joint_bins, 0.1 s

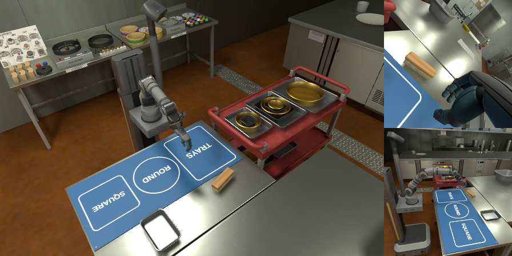R joints 22 32 18 61 -4 52 -9, 631 -81 999, 0 0 -100, 100 1 0, 24, tips 13 20 104, 18 57 105, 3 57 105. Torso joints 436. Base. Camera 1482 -594 1990, -63 41 -66, 58 81 -5

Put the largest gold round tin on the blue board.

128 128 128 128 128 128 128 76 128 128 128 128 128 128 128 128 128 128 126 151 128
